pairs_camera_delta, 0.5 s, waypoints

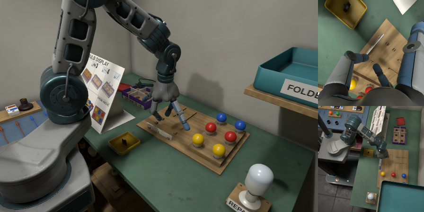R 18 37 770, -3 82 57, 74 -36 57, 22, tips 0 -20 157, 124 0 139, 0 21 157, -124 0 138. Base. Camera 533, 3 -86 -51

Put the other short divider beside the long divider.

position x=-4 y=+68 z=+36 rotation rx=-3.4 ry=-5.1 rz=-3.6 grip=+1 index index_x=+0 index_y=+0 index_z=+0 middle middle_x=+0 middle_y=+0 middle_z=+1 ring ring_x=+0 ring_y=+0 ring_z=+0 | base forward=+0 left=+0 turn_left=+0.0
